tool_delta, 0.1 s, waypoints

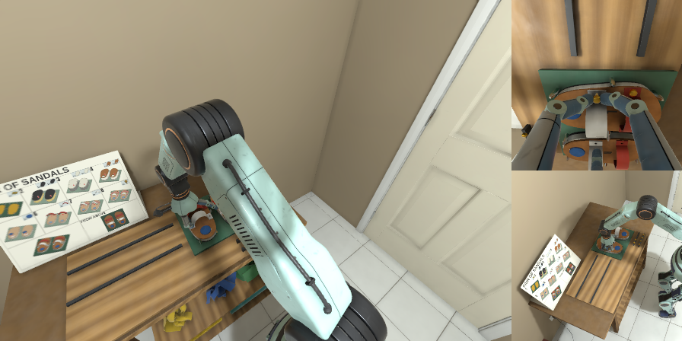R -244 669 481, 5 100 -1, -7 1 100, 71, tips 0 -14 147, 13 6 147, -88 51 135. Base. Camera 737, 0 65 76, 100 0 0

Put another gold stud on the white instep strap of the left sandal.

R500500503500500500497t500503498i497498499m500500500 B500500500
